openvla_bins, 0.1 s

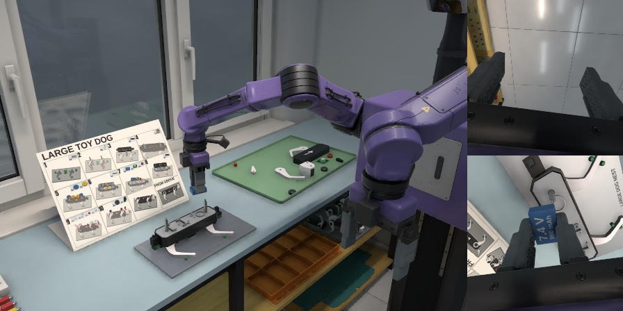R -108 93 1265, 2 91 41, 43 37 -83, 29. L 237 168 710, 1 91 41, 60 32 -73, 94. Base. Camera 1461, -1 -91 -41

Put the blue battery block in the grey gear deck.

117 135 115 128 114 122 1 128 128 128 128 128 128 255 128 128 128
